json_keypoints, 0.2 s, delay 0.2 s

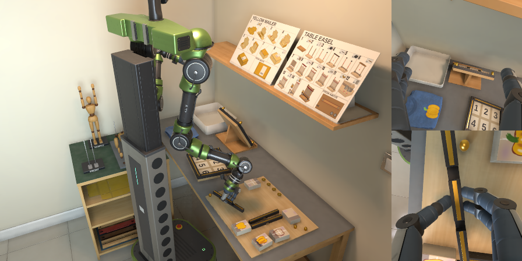R 162 -340 65, 2 20 -98, 100 1 2, 11, tips 0 -14 145, 12 14 147, -12 15 146. L 474 324 581, 82 -18 -55, -14 -98 11, 126, tips 0 75 145, 12 -74 147, -12 -74 147. Base. Camera -790 -1274 1268, 54 67 -50, 77 -64 -3
{"right": {"points": [159.0, -364.2, 182.5, 146.4, -340.1, 64.6, 177.3, -339.9, 65.4], "thumb": [0.0, -14.0, 144.7], "index": [11.5, 13.6, 146.6], "middle": [-11.5, 14.5, 145.8]}, "left": {"points": [376.3, 345.7, 646.5, 463.6, 252.1, 588.6, 484.7, 395.8, 572.5], "thumb": [0.0, 75.2, 145.4], "index": [11.5, -74.1, 146.5], "middle": [-11.5, -74.1, 146.5]}, "base": [0.0, 0.0, 0.000]}

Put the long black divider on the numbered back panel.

{"right": {"points": [247.1, -351.5, 192.9, 232.7, -332.5, 74.9, 249.3, -321.5, 76.3], "thumb": [0.0, -3.1, 139.9], "index": [11.5, 2.6, 142.5], "middle": [-11.5, 6.0, 142.6]}, "left": {"points": [376.5, 345.3, 646.4, 463.8, 251.8, 588.4, 484.9, 395.5, 572.5]}, "base": [0.1, 0.0, 0.000]}
